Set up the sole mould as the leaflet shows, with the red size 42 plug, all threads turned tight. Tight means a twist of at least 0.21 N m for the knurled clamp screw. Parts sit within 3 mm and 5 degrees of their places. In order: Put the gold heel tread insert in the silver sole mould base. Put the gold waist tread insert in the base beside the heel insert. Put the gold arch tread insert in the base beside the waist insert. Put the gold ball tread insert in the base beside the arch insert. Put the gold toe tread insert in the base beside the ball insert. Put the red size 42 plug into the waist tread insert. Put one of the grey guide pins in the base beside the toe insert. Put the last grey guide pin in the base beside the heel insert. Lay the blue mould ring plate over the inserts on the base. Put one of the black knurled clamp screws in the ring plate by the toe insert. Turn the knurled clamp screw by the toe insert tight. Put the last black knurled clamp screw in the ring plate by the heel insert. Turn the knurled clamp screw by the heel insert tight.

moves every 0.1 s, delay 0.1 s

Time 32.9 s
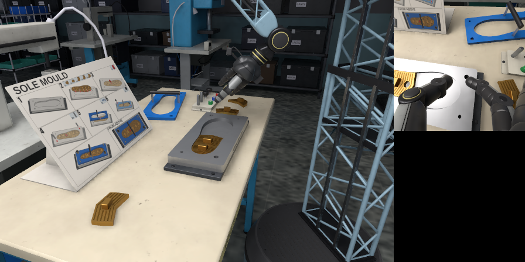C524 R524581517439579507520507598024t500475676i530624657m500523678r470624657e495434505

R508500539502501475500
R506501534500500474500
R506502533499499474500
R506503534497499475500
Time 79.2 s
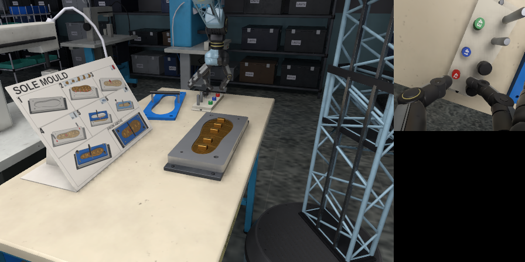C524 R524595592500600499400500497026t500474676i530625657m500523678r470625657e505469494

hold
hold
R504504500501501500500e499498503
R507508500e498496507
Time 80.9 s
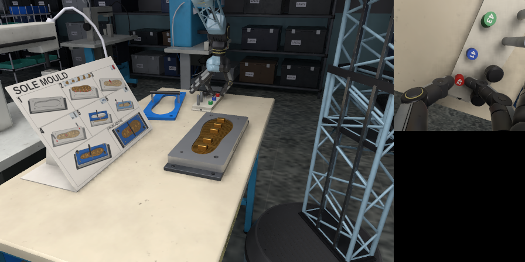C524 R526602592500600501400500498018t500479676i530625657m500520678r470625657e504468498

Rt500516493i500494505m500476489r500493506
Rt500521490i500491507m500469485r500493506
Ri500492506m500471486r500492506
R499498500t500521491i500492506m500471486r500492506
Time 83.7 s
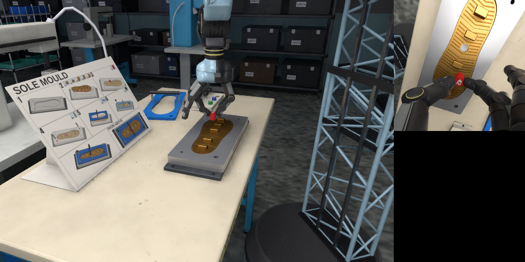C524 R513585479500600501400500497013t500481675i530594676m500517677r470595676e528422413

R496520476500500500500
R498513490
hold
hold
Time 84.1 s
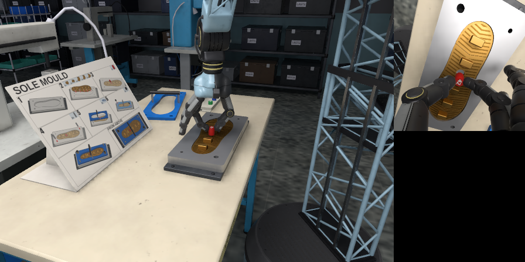C524 R512592467500600502400500498013t500481675i530594676m500517677r470595676e530423410

hold
hold
hold
R499503501501500499500
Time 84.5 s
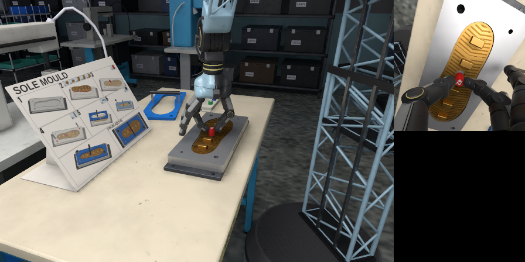C524 R512592467500600502400500497013t500481675i530594676m500517677r470595676e531423410

R498505501
R497505500501500499500e498502502
R499504500e501503499
R500503500e501503499
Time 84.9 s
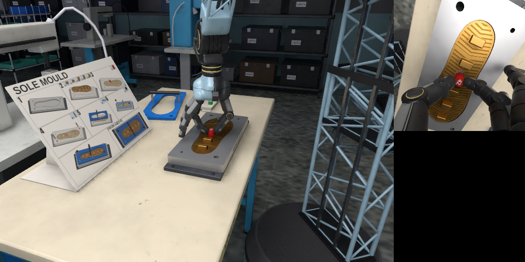C524 R511594468501600503400501498013t500481675i530594676m500517677r470595676e530424411

R500504501e500504500
R499505500e499503501
R499505500e499506502
R500505500e500504500
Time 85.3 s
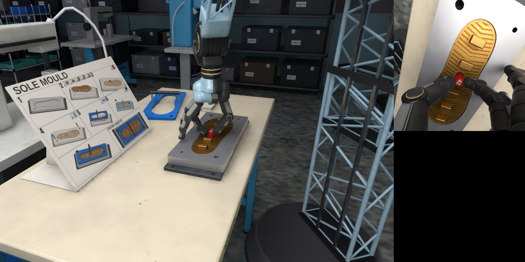C524 R511596467501600503400501497013t500481675i530594676m500517677r470595676e530426411

R500505501e500507501
R500503500e500502500
R500501500e500500500
Re500501500
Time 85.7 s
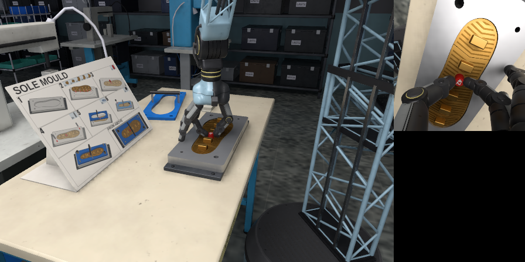C524 R511597467501600503400501498013t500481675i530595676m500517677r470595676e529427412

hold
hold
Rt500511496m500485495
Rt500501500m500499500
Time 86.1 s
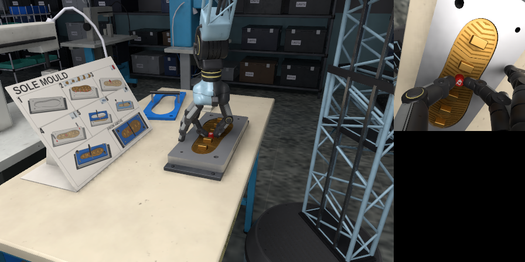C524 R511597467501600503400501498013t500481675i530595676m500517677r470595676e530428411

Rt500499500m500500499
Rm500500499
Rt500499499m500500499
hold
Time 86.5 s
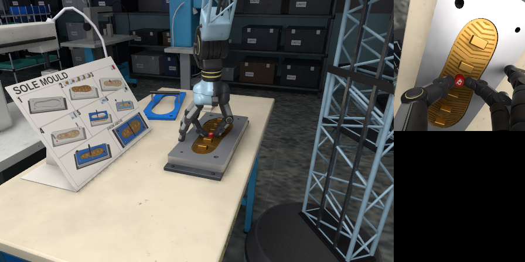C524 R511597467501600503400501497017t500479676i530595676m500519677r470595676e530428411

Rt500498500m500501500
hold
Rt500499500
Rm500499500
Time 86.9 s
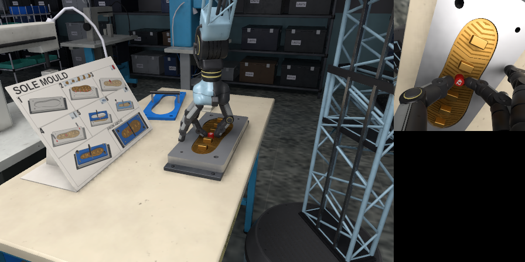C524 R511597467501600503400501497019t500477675i530595676m500520677r470595676e530428411

hold
R500499500
R500492503500501500500
R500481506499502501500e500486499
R500475515497504505500i500504498r500504498e510493489
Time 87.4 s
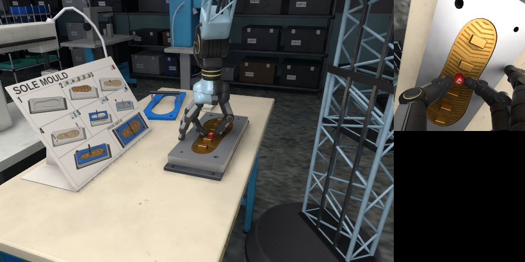C524 R511594468500600502400500499019t500477675i530595676m500519677r470595676e530425411

R500476524495506510500t500499500i500515492m500502500r500515492e514508487
R500481532493508514500i500517491m500502501r500520488e511521491
R498484537493510517500i500516490m500502501r500519488e506527497
R497487545494512520500t500499500i500514490m500502501r500515489e502536503
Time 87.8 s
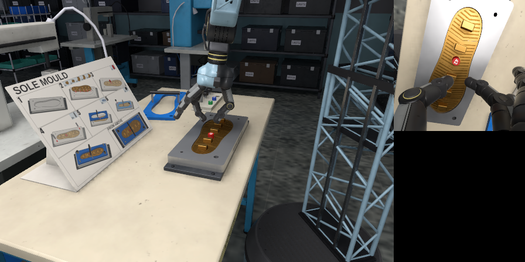C524 R511586479484599495402484510022t500476675i530611667m500521678r470614665e534430408

R497488551495513522500i500512491e498543510
R497490558498515521500i500509493r500506495e492543518
R495492562501517518500e488536522
R494495565501518512500e479527531
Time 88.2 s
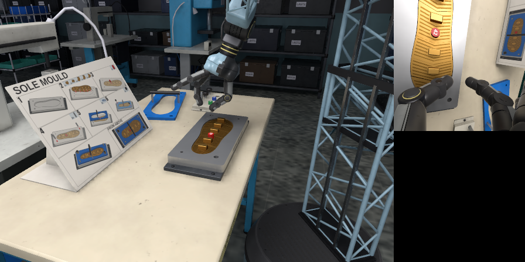C524 R509581498460592496411463527023t500476675i530623658m500522678r470623658e532442411

R494496565500518507500e471517540
R495498560496515502500e463509551
R495500552492512500500e461504558
R495501548489510499500e462504564
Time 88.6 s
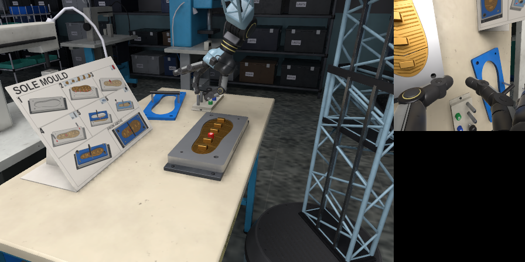C524 R506580525454589503423458549023t500476675i530624657m500522678r470624657e517449433

R496502542486507500500e465506570
R497503537483505501500e469508573
R497504533482504501500e475509574
R496503533481504501500e480510575
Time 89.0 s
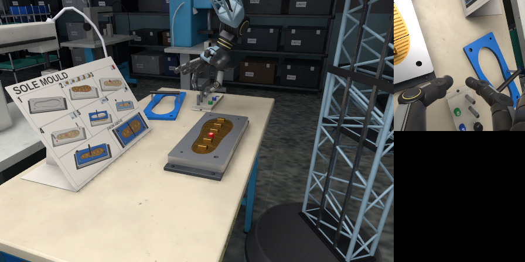C524 R504581540453588488428470563023t500476675i530624657m500522678r470624657e505452460

R497505531480503502500e485513577
R498507531480503504500e491516579
R498508530479502505500e497518578
R498508531479502505500e503520577
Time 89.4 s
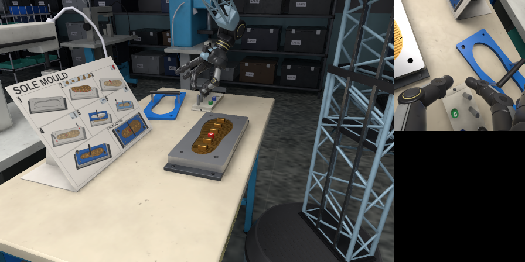C524 R503584551449580467432486572023t500476675i530624657m500522678r470624657e500457490

R499511529481502504500e508522570
R498515525484503504500e512522559
R499515518489502503500
R500510509
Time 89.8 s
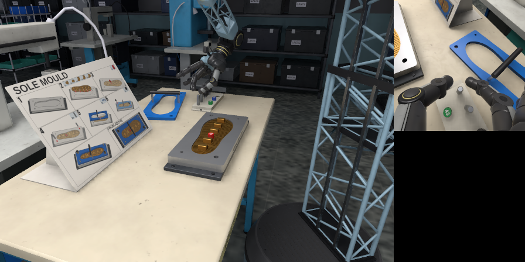C524 R502589561445568452434500575023t500476675i530624657m500522678r470624657e504466514

hold
hold
hold
R502508501500501500500
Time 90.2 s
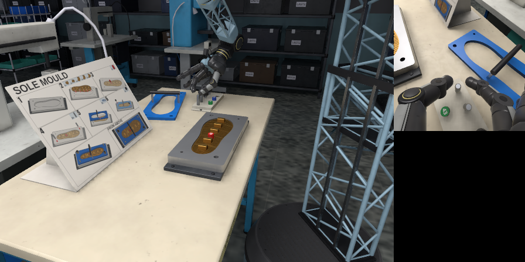C524 R502590561444568452434500575023t500476675i530624657m500522678r470624657e505467516

R504515501e504504514
R505518500e504502519
R502513500500500501500e502498516
R501508500e501498509
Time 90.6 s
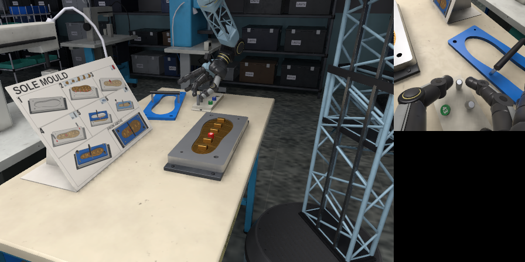C524 R503595562444567452435500576023t500476675i530624657m500522678r470624657e506467520

Re500499503
hold
hold
Rt500502500m500497500
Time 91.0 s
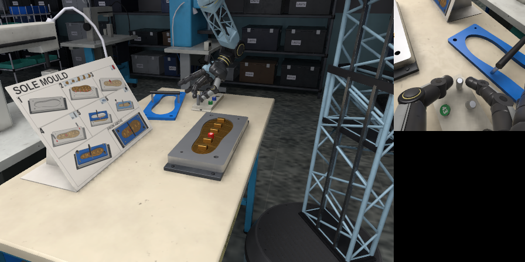C524 R503596562444567452435500576023t500476675i530624657m500522678r470624657e506467522

Rt500504500m500495500
hold
Rt500504500m500495500
Rt500504500m500495500
Rt500504500
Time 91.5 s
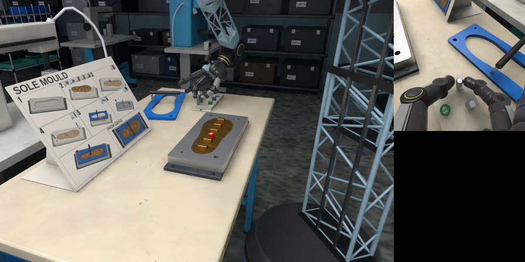C524 R503596562444567452435500576015t500479675i530624657m500517678r470624657e506467522

Rt500501501m500499500
Rt500506498i500498502m500488495r500498502
Rt500513494i500493506m500477489r500493506
Rt500517492m500473487
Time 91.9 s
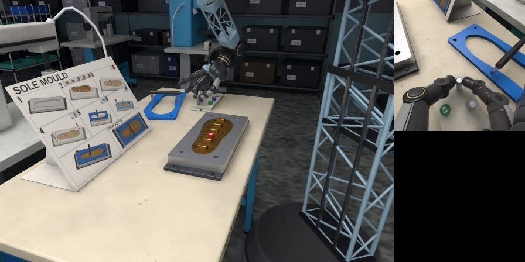C524 R503596562444567452435500576010t500481676i530624657m500515678r470624657e506467522

R500499500t500515493i500492506m500477488r500492506
R500498500i500492506m500476489r500492506
R500493500i500492506r500492506
R500485499t500515494i500492505r500492505
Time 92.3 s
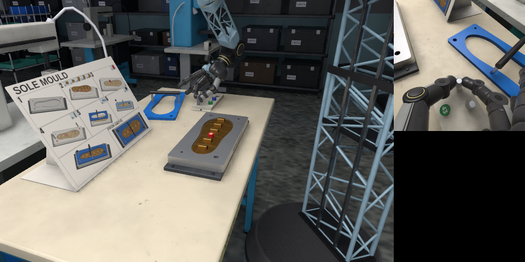C524 R503596562444567452435500576007t500483675i530613666m500514677r470613666e506467522

R502479491i500492505r500492505
R506476476i500493504r500492505e490483479
R510479459t500514494i500493504r500492505e489484468
R513484449e490486463
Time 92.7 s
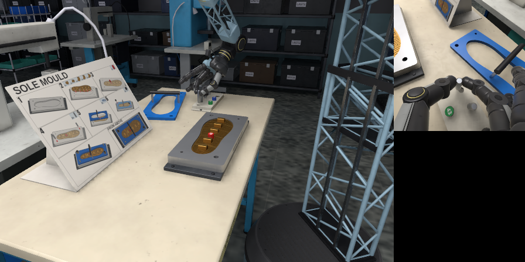C524 R505588556443567452435500576007t500483675i530604672m500514678r470604672e502460515

R514490445i500495502m500477489e493490463
R515494444e495491464
R514497445i500497501e497493466
R514500447498499499500i500496502e498495469
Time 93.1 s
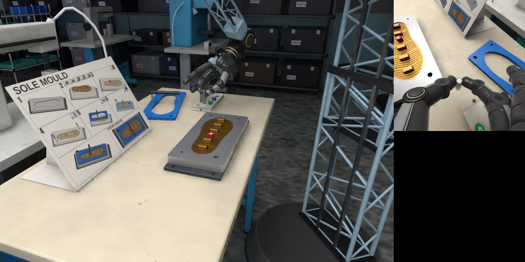C524 R511584534443567453435499576007t500483675i530598675m500514677r470599675e500456500

R512502456e499498474
R508504468e501501482
R505505482
R502503493
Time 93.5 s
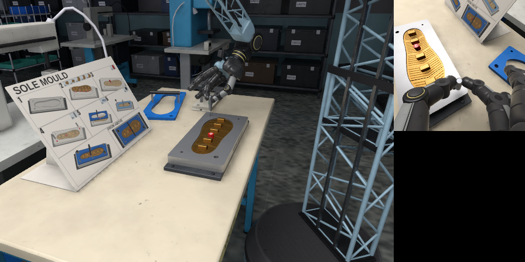C524 R515585518444567451435501576007t500483675i530594677m500514677r470599675e500456492

R501501499500500500500
hold
R500500500
hold
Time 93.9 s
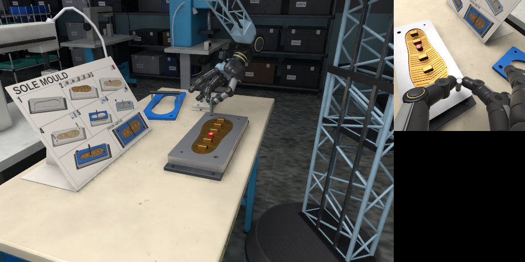C524 R515585517444567451435501576007t500483675i530594677m500514677r470599675e500456492

R501502500501500501500
R501504501502500502500
R501505500
R500505500
R501505500
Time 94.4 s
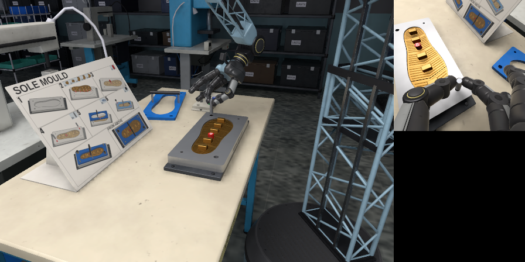C524 R515587517443567452435498576007t500483675i530594677m500514677r470599675e500457492

R501505501
R500506501
R499508500
R500510500
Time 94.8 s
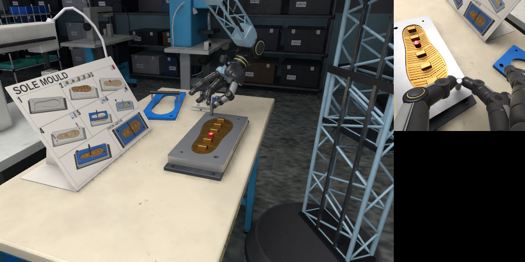C524 R515589518443567452435498576007t500483675i530594677m500514677r470599675e501459493

R500510500
R500509500
R500507500
R501505500e502506498
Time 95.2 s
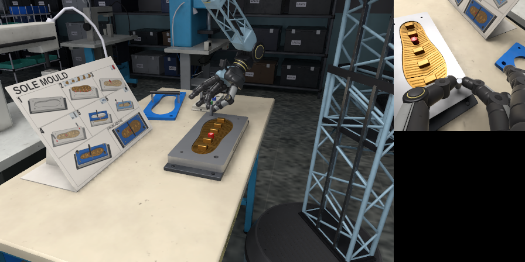C524 R515593518443567452435498576007t500483675i530594677m500514677r470599675e502462494

hold
R500500500
hold
hold
